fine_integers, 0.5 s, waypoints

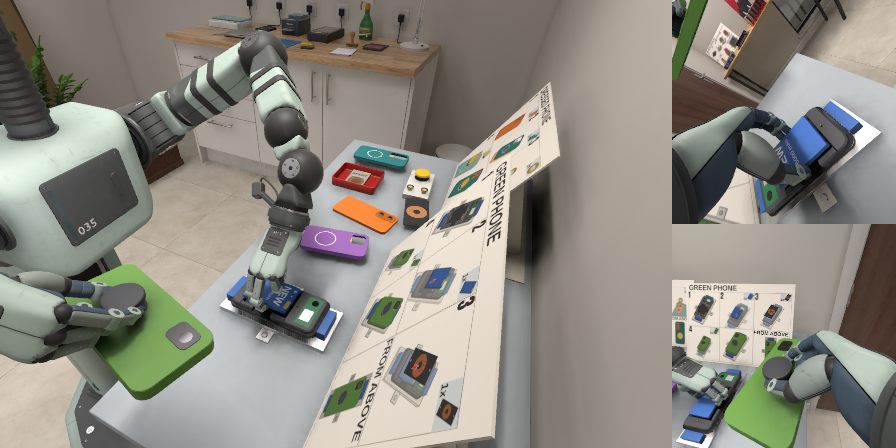R 434 -198 224, 21 73 -65, 96 -27 1, 11, tips 13 23 103, 13 57 105, 5 38 52, -9 36 46. L 471 -7 51, 2 -1 -100, 5 100 -1, 47, tips 12 -8 105, 20 -67 105, 6 -68 105, -9 -35 47. Base. Camera 692 -327 497, -26 74 -62, 94 35 3
43395,-19805,22441,-19684,-14957,-9116,1132,1280,2341,10346,1257,5674,10457,512,3791,5221,-892,3627,4645,47066,-735,5149,839,31245,-130,4712,1232,-785,10450,1976,-6741,10515,570,-6773,10534,-865,-3534,4740,0,0,0

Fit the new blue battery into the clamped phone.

43394,-19843,22440,-19683,-14959,-9117,0,1436,3948,9927,1678,3416,9578,512,3794,5213,-889,3651,4693,47068,-761,3907,839,31238,-119,3224,1321,-2373,10342,1969,-6021,10481,538,-6076,10420,-863,-3538,4732,-16,-20,-1
